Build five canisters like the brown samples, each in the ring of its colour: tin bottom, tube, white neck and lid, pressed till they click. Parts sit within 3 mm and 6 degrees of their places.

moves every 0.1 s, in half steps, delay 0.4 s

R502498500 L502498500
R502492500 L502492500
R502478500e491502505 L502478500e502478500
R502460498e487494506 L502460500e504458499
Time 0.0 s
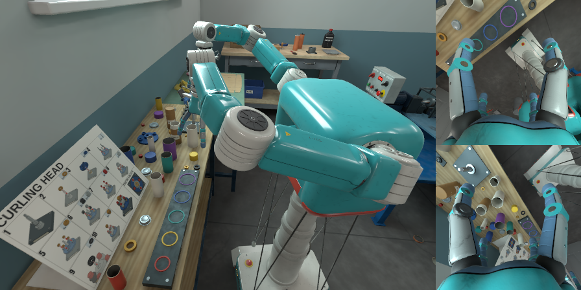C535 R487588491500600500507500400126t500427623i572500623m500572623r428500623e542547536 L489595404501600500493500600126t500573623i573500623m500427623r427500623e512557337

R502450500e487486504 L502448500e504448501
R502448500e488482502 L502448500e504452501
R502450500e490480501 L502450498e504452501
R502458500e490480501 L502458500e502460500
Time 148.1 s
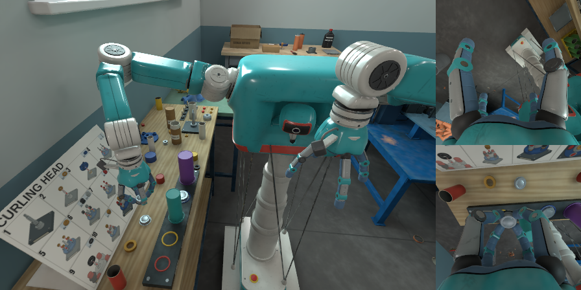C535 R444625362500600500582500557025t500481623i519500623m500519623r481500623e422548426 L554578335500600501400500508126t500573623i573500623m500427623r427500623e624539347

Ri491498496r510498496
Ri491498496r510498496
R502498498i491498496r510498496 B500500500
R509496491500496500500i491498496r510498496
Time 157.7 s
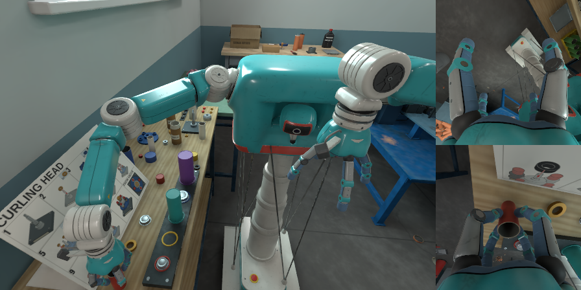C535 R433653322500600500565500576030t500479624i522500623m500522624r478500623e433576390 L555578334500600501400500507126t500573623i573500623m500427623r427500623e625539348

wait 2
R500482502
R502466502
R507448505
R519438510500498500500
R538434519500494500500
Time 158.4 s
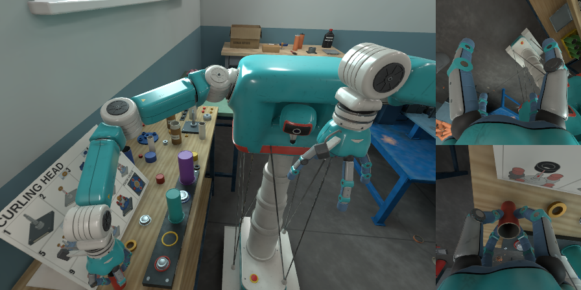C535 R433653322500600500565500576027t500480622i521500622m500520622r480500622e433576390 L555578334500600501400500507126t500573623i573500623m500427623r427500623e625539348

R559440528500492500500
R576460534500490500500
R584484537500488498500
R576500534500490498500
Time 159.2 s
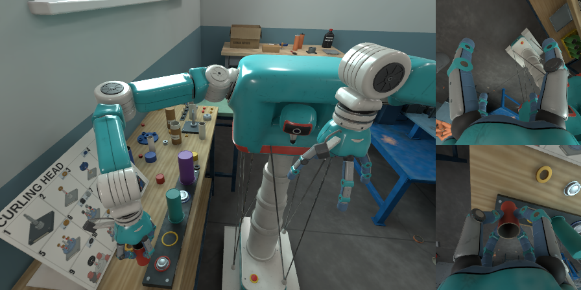C535 R451635329500600500559500581027t500480622i521500622m500520622r480500622e429566396 L555578334500600501400500507126t500573623i573500623m500427623r427500623e625539348

R504512502
R500506502
hold
R500498502
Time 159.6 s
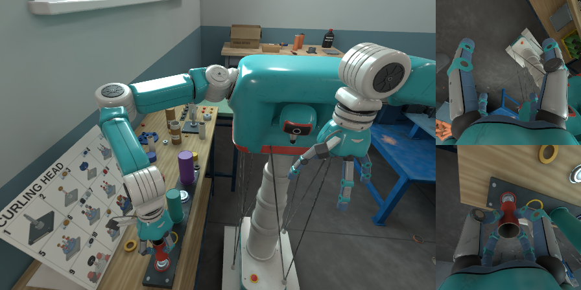C535 R462639334500600500555499583027t500480622i521500622m500520622r480500622e429568396 L555578334500600501400500507126t500573623i573500623m500427623r427500623e625539348

hold
hold
R494504499
R490512497
R494516497
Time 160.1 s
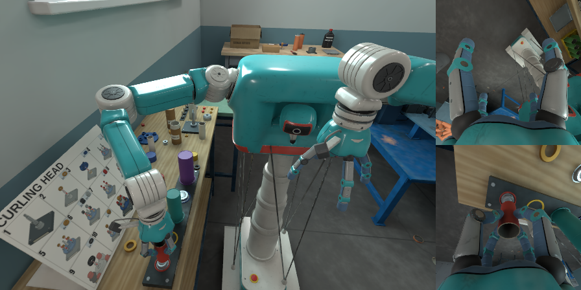C535 R462640334501600500555499583027t500480622i521500622m500520622r480500622e429569395 L555578334500600501400500508126t500573623i573500623m500427623r427500623e625539348

R498516500
R500514502e502504496
R500510502e503498494
R500508500e502504496
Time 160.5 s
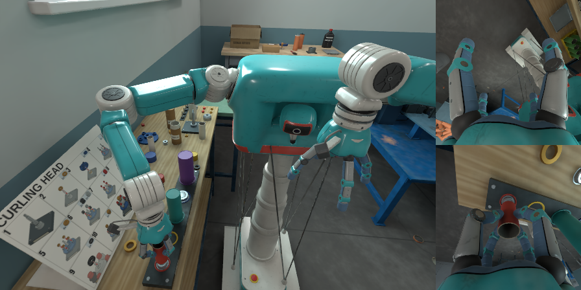C535 R461642333501600500555499583027t500480622i521500622m500520622r480500622e430569395 L555578334500600501400500507126t500573623i573500623m500427623r427500623e625539348

R500508502e500508502
R500506502e500506502
R500504502e500500500
R500502500
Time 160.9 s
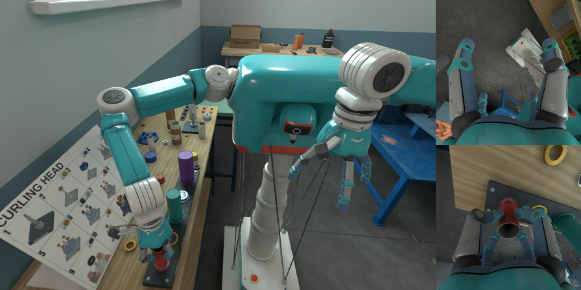C535 R460645333501600501555499583027t500480622i521500622m500520622r480500622e430570394 L555578334500600501400500507126t500573623i573500623m500427623r427500623e625539348

hold
hold
hold
R500506502
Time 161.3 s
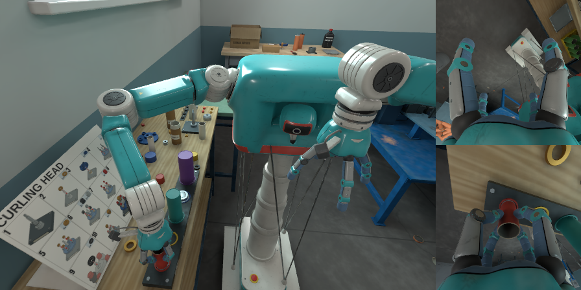C535 R460648333501600501555499583027t500480622i521500622m500520622r480500622e430571394 L555578334500600501400500507126t500573623i573500623m500427623r427500623e625539348

R500514502
R500518502
R500522502
R500524502
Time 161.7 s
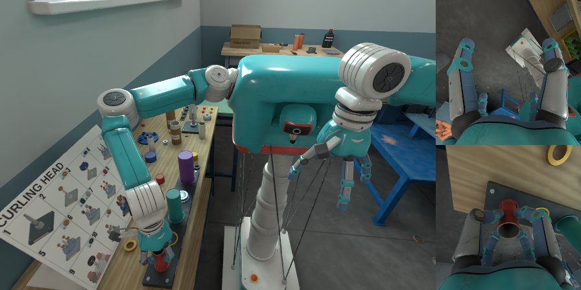C535 R460648333501600501555499583027t500480622i521500622m500520622r480500622e430571394 L555578334500600501400500507126t500573623i573500623m500427623r427500623e625539348

R500526502
hold
hold
hold
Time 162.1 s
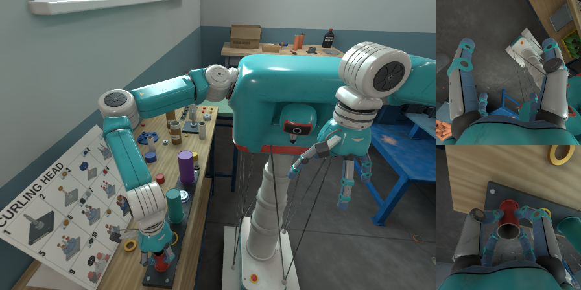C535 R461649333501600500555500583026t500481622i521500621m500520622r480500622e431572394 L555578335500600501400500507126t500573623i573500623m500427623r427500623e625539348

R500512502500500500500t500508496i487500495m500487495r512500495
R500502500t500499500i499500500m500499500r501500500
R500500500500500500500t500499500i501500500m500501500r499500500
R500498502t500498500i502500500m500502500r498500500
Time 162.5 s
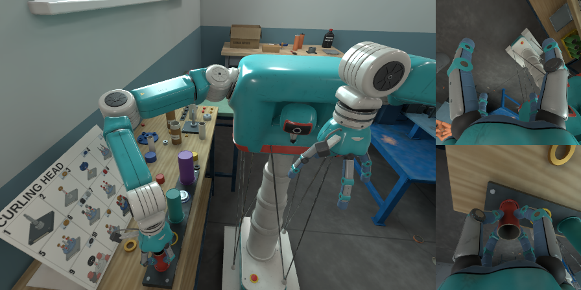C535 R461649333500600499555500583026t500481622i521500621m500521622r480500621e431572394 L555578335500600501400500507126t500573623i573500623m500427623r427500623e625539348

Rt500497500i503500500m500503500r497500500
Rt500491500i509500500m500508500r492500500
Rt500490501i510500501m500510501r490500501
Ri507500501m500508501
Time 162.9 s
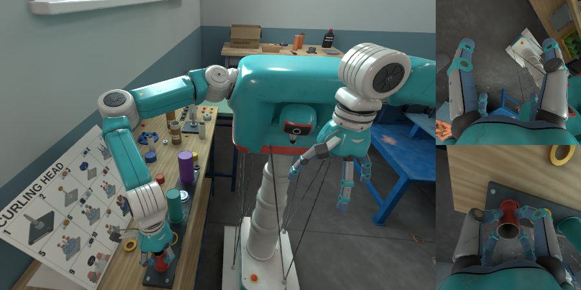C535 R461649333500600499555500583030t500479622i522500622m500522622r479500622e430572394 L555578334500600501400500507126t500573623i573500623m500427623r427500623e625539348

Ri504500501
Rt500498500
R500492500
R500486500
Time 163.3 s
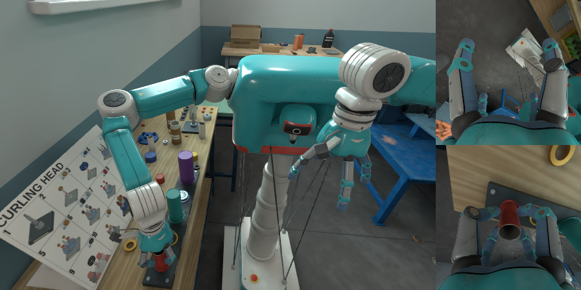C535 R460649333500600499555500583044t500471622i529500622m500529622r472500622e430572394 L555578334500600501400500507126t500573623i573500623m500427623r427500623e625539348

R500474502
R501462504
R497448508498494500500
R492442517500486500500
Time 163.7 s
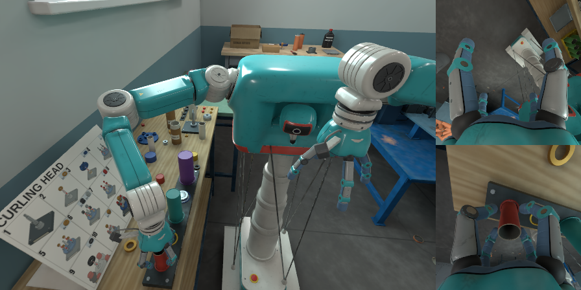C535 R460649333500600499555500583052t500467623i533500623m500533623r468500623e430572394 L555578334500600501400500507126t500573623i573500623m500427623r427500623e625539348

R479456538500468500500
R468476558500450502500
R461490570500442500500
R461494570500440500500
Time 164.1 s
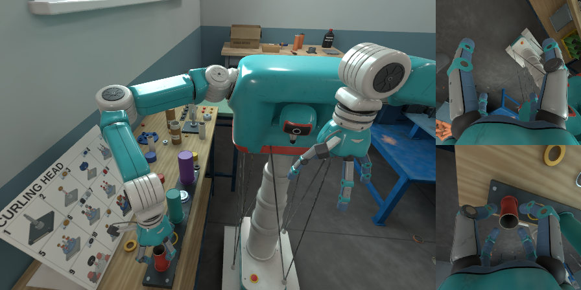C535 R460641333500600499554501584053t500467623i533500623m500533623r468500623e429568396 L555578334500600501400500507126t500573623i573500623m500427623r427500623e625539348

R461496568500440500500
R461500568500440500500
R461506568500440500500
R461514568500440500500
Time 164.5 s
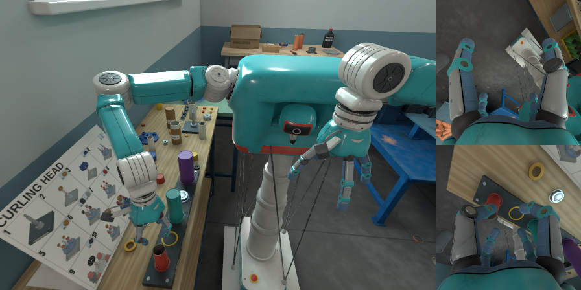C535 R454635344500600499524501597053t500467623i533500623m500533623r467500623e424561407 L555578334500600501400500507126t500573623i573500623m500427623r427500623e625539348

R461528568500440500500
R464544562500444500500
R474554545500460500500
R484556530500474500500
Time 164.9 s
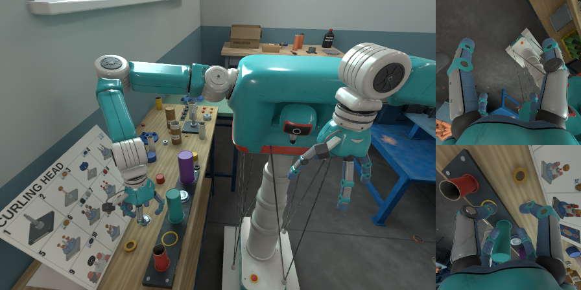C535 R447635357500600499485501599053t500467623i533500623m500533623r467500623e422554421 L555578334500600501400500507126t500573623i573500623m500427623r427500623e625539348

R492548515500486502500
R497536506
R500524502
R500514502500500500500
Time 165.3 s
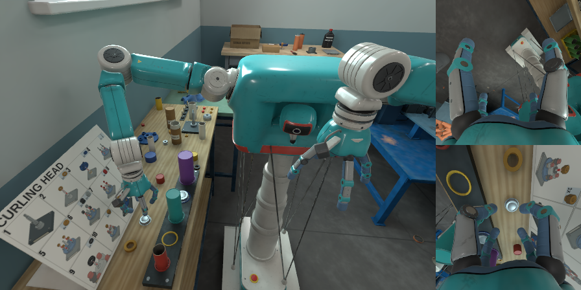C535 R439645371500600499444501583053t500467623i533500623m500533623r467500623e421551429 L555578334500600501400500507126t500573623i573500623m500427623r427500623e625539348

R500506502
hold
hold
R500498500
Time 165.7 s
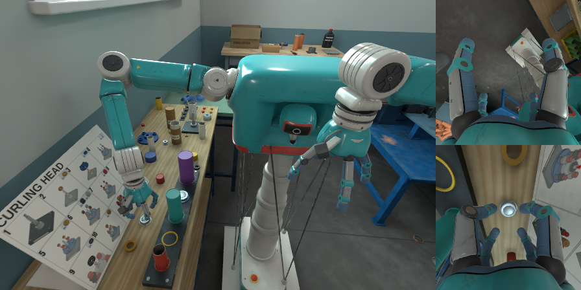C535 R438653373500600499439500579053t500467623i533500623m500533623r467500623e421555427 L555578334500600501400500507126t500573623i573500623m500427623r427500623e625539348

hold
hold
R500514502t500502500i498500500m500498500r501500500
R500530500t500505499i493500499m500493498r507500499
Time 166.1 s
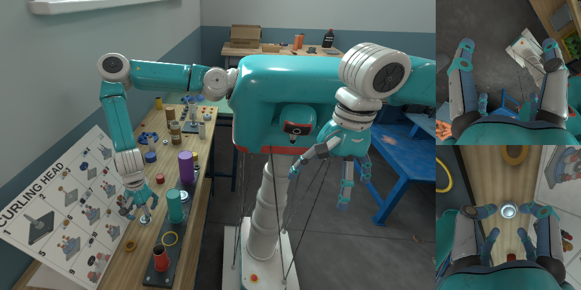C535 R438654373500600500439500579053t500467623i533500623m500533623r467500623e421556427 L555578334500600501400500507126t500573623i573500623m500427623r427500623e625539348

R500532500t500502500i499500500m500498500r501500500
R500526500t500506499i491500498m500490498r509500498e500512488
R500518502t500499501i502500501m500502501r498500501
R500510500
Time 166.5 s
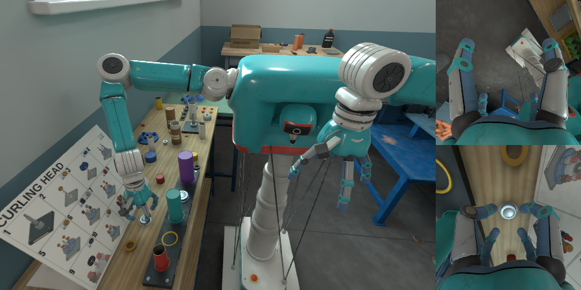C535 R438655373500600499439500579053t500467623i533500623m500533623r468500623e421557426 L555578334500600501400500507126t500573623i573500623m500427623r427500623e625539348

hold
R500500502
hold
hold
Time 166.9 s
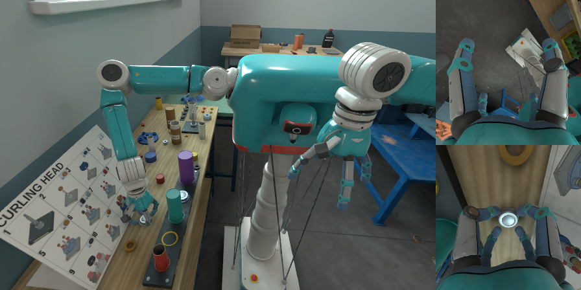C535 R438662373500600499439500579041t500472622i527500622m500526622r473500622e420560424 L555578334500600501400500508126t500573623i573500623m500427623r427500623e625538348

R501498504t500509500i491500500m500492500r509500500
Rt500512500i488500500m500488500r512500500
Rt500512500i488500500m500488500r512500500
R500498502t500504498i494500498m500495498r505500498
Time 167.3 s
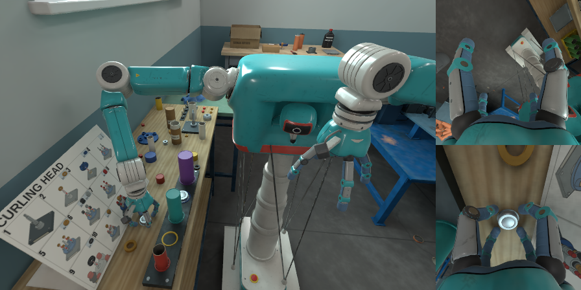C535 R438663373500600500439500579048t500469623i531500623m500531623r469500623e420561423 L555578334500600501400500507126t500573623i573500623m500427623r427500623e625538348

Rt500506497i491500496m500491496r509500496
Rt500507496i489500495m500489495r510500495
Ri490500496m500490496
hold
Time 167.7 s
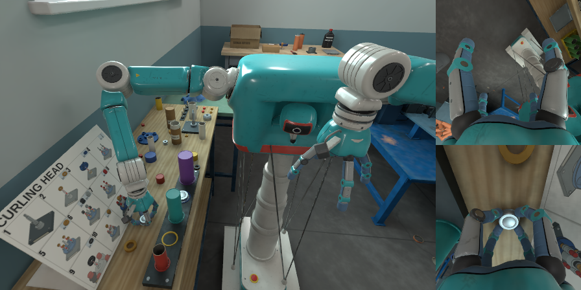C535 R438663373500600499439500579032t500478624i523500624m500523624r477500624e420561423 L555578334500600501400500507126t500573623i573500623m500427623r427500623e625538348

R500494500
R500482500
R500466500
R502448498500504500500
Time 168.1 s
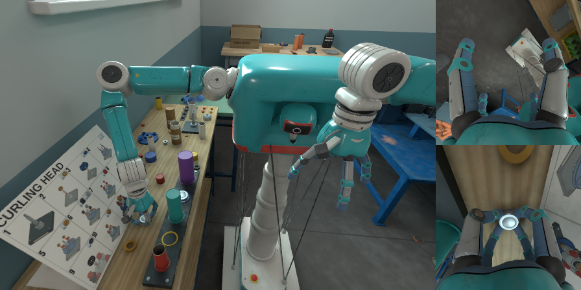C535 R438663373500600500439500579030t500479623i522500623m500523623r478500623e420561423 L555578334500600501400500507126t500573623i573500623m500427623r427500623e625538348

R503434492500510500500
R504420482500518500500
R510412471500530498500
R515420462500546498500
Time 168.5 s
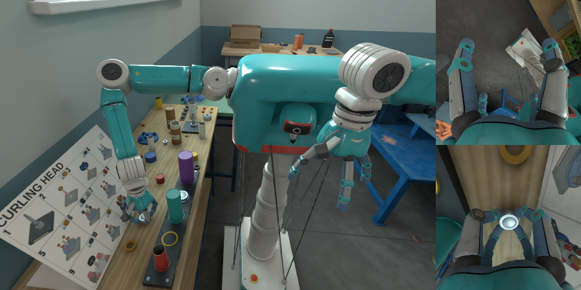C535 R438660373500600500439500579030t500479623i522500623m500523623r478500623e420559424 L555578334500600501400500507126t500573623i573500623m500427623r427500623e625538348

R522436454502556500500
R528456455502560500500
R532474458500562500500
R537488464500562500500
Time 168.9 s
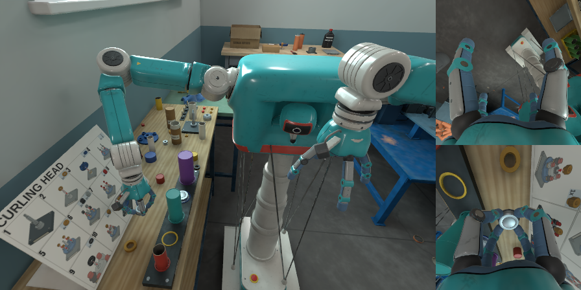C535 R439644369500600499450500587030t500479623i522500623m500523623r478500623e421551427 L555578334500600501400500507126t500573623i573500623m500427623r427500623e625538348

R540496473500562500500
R545502480500562500500
R550508484500564500500
R556518489500564500500e507522465
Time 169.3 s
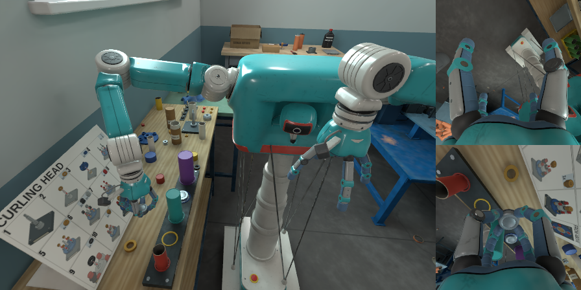C535 R444634359500600500492500600030t500479623i522500623m500523623r478500623e422553422 L555578334500600501400500507126t500573623i573500623m500427623r427500623e625538348

R555528493500560500500e509524463
R544542500500546500500
R532552504500532500500
R516550504500516500500
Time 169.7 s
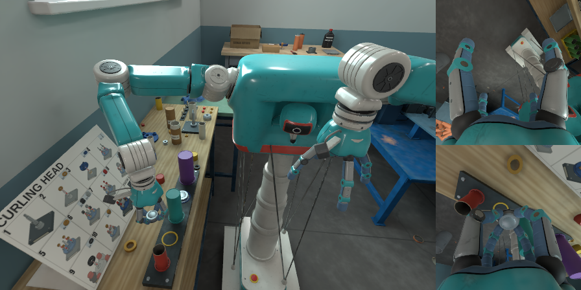C535 R454635354500600500538500592030t500479623i522500623m500523623r478500623e422558414 L555578334500600501400500507126t500573623i573500623m500427623r427500623e625538348

R506538503500506500500
R500524500
R500514500
R500506502
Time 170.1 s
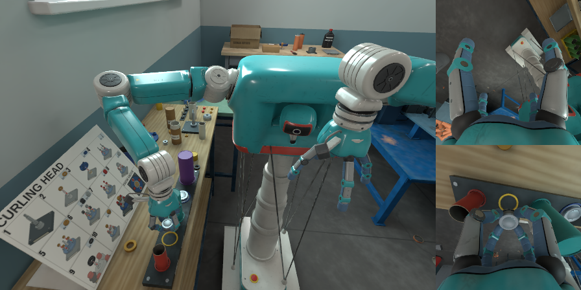C535 R464644353500600500568500574030t500479623i522500623m500523623r478500623e424564407 L555578334500600501400500507126t500573623i573500623m500427623r427500623e625539348

R500502502
hold
hold
hold
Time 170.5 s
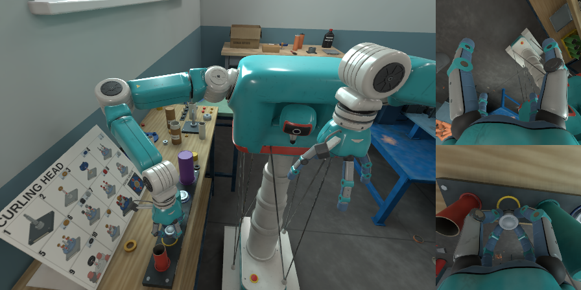C535 R464651353500600500570500572030t500479623i522500623m500523623r478500623e425568406 L555578334500600501400500507126t500573623i573500623m500427623r427500623e625539348

R496508501502500500500
R492520501502500502500
R492526501502500502500
R496524499
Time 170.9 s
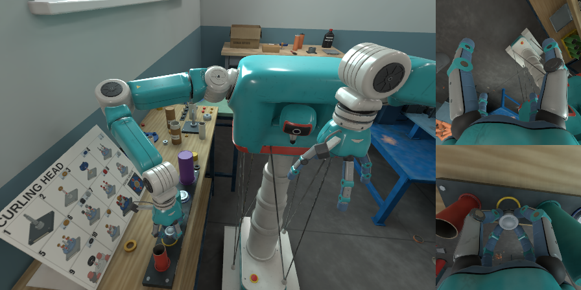C535 R464651353500600500569500572030t500479623i522500623m500523623r478500623e425569406 L555578334500600501400500507126t500573623i573500623m500427623r427500623e625539348

R498516500
R500508502
R500504502500494500500
R502504500500490500500
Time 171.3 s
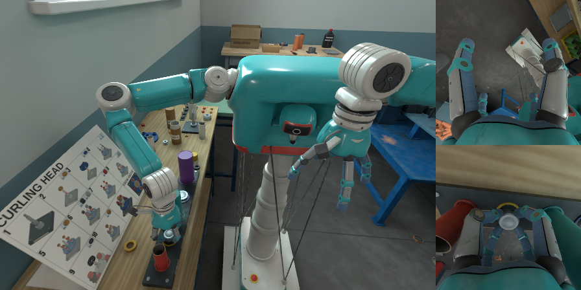C535 R463656353499600501569500572030t500479623i522500623m500523623r478500623e425571405 L555578334500600501400500507126t500573623i573500623m500427623r427500623e625539348

R502502500500486500500
R500500502500484500500
R500500502500484500500
R500500502500488500500
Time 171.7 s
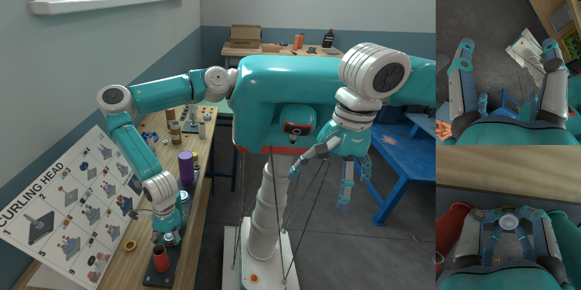C535 R462658353499600501567500574030t500479623i522500623m500523623r478500623e425572404 L555578334500600501400500507126t500573623i573500623m500427623r427500623e625539348

hold
hold
Rt500504499i492500497m500492497r507500498
Rt500501499i497500499m500497499r502500499
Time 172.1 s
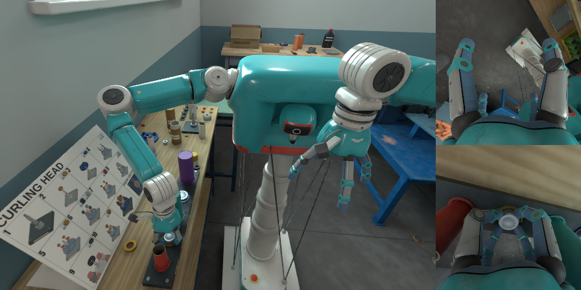C535 R463659353499600501559500581030t500479623i522500623m500523623r478500623e426573404 L555578334500600501400500507126t500573623i573500623m500427623r427500623e625539348

R500498502t500499500i501500500m500501500r499500500
R500496502t500498500i502500500m500502500r498500500
Rt500497500i504500500m500504500r497500500
Rt500496500i504500500m500504500r495500500
Rt500490500i510500500m500509500r489500500
Rr491500500
hold
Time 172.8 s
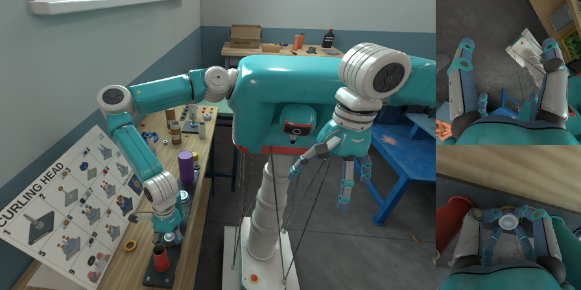C535 R463658353499600501558500581033t500477623i523500623m500524623r477500623e426573404 L555578334500600501400500507126t500573623i573500623m500427623r427500623e625539348

Rt500497500
R500496502
R500492502
R500484502
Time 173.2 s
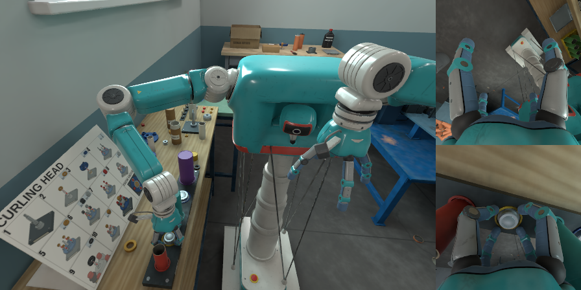C535 R463658353499600501558500581046t500470623i530500623m500530623r470500623e426573404 L555578334500600501400500507126t500573623i573500623m500427623r427500623e625539348

R500470502
R502456502
R500438500
R500422502
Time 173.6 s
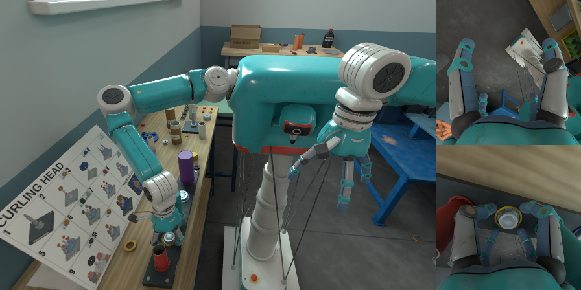C535 R462658353499600501558500581055t500466623i534500623m500534623r466500623e425572404 L555578334500600501400500507126t500573623i573500623m500427623r427500623e625539348

R495406507500504500500
R488398515500508500500
R474402529500516500500
R462416542500524498500
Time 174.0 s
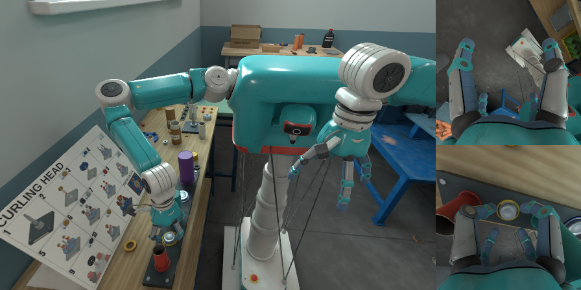C535 R463649353499600501558500581055t500466623i534500623m500534623r466500623e425568406 L555578334500600501400500507126t500573623i573500623m500427623r427500623e625539348

R453444552500532498500
R448468558500536500500
R446486558500536500500
R446494558500536500500
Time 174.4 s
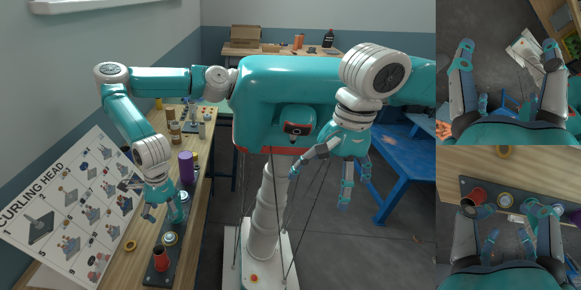C535 R460629356498600501563500577055t500466623i534500623m500534623r466500623e423556413 L555578334500600501400500507126t500573623i573500623m500427623r427500623e625539348

R446498558500536500500
R448500558500536500500
R453500552498532500500
R458498545498528498500
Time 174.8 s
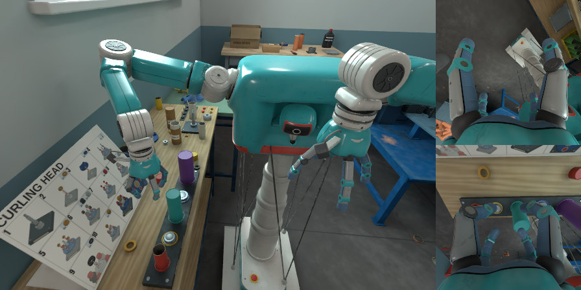C535 R449621367499600501581500559055t500466623i534500623m500534623r466500623e423545430 L555578334500600501400500507126t500573623i573500623m500427623r427500623e625539348

R467498534500522498500
R479498524500514500500
R490498513500506500500
hold
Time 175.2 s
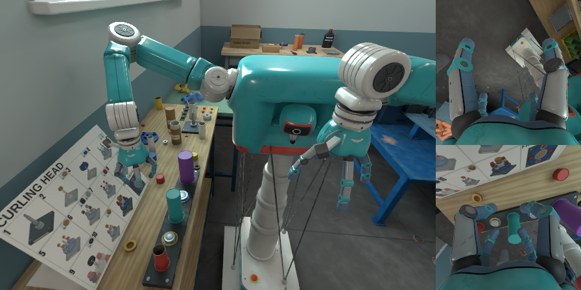C535 R439621378499600500592500539055t500466623i534500623m500534623r466500623e427535443 L555578334500600501400500507126t500573623i573500623m500427623r427500623e625539348

hold
hold
B498500498
B491500493
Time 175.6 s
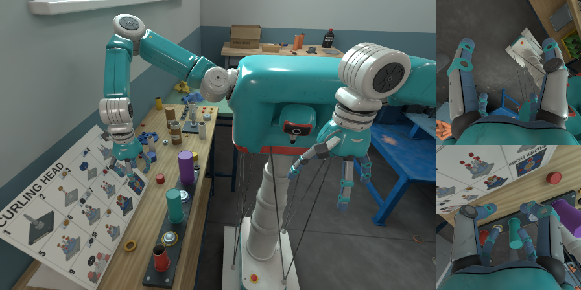C535 R433621385500600500597500525055t500466623i534500623m500534623r466500623e429531447 L555578334500600501400500507126t500573623i573500623m500427623r427500623e625539348

B481500486
B471500478
R499496510 B461500471
R499496508 B453500463
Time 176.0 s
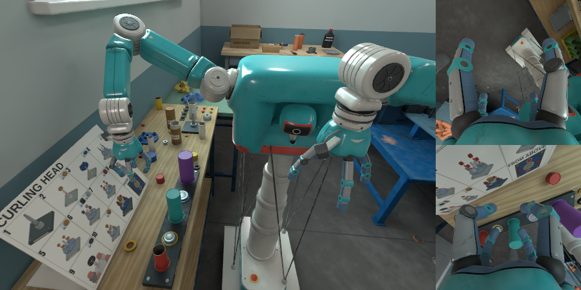C535 R433621385500600500597500525055t500466623i534500623m500534623r466500623e429532448 L555578335500600501400500508126t500573623i573500623m500427623r427500623e625539348

L499496504 B446500457
R501498504500502500500 B440500450
B435499445
R499496504 B433499440
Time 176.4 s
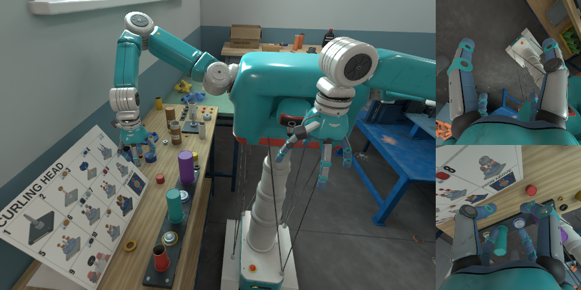C535 R432621404500600500598500521055t500466623i534500623m500534623r466500623e432531467 L552578347500600501401500512126t500573623i573500623m500427623r427500623e623539358

R500496502 B432500434
L498498500 B432500429
Re498506504 L498498502 B434500431
B439500433
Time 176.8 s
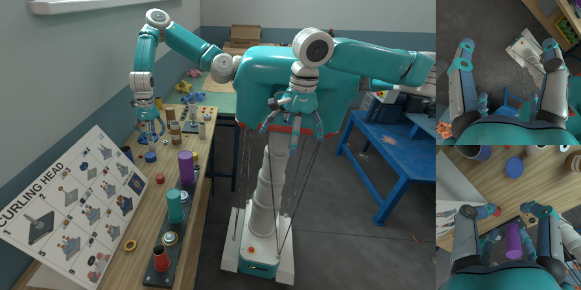C535 R435621448500600500600500509055t500466623i534500623m500534623r466500623e440531505 L547578378500600501403500523126t500573623i573500623m500427623r427500623e619539378

B445500435
B452500442
B460499448
L501500496 B468499455
